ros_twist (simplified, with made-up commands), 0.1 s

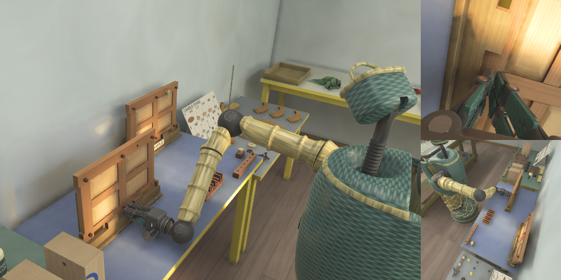R 806 127 71, 100 -1 0, 0 0 100, 6. Base. Camera 88 1049 995, 36 -81 -46, -89 -45 8

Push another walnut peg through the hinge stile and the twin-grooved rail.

twist: {linear: {x: 0.036, y: 0.003, z: 0.000}, angular: {x: 0.00, y: 0.00, z: 0.00}}
gripper: {position: 0.000}
cmd_vel: {linear: {x: -0.003, y: 0.000}, angular: {z: 0.00}}
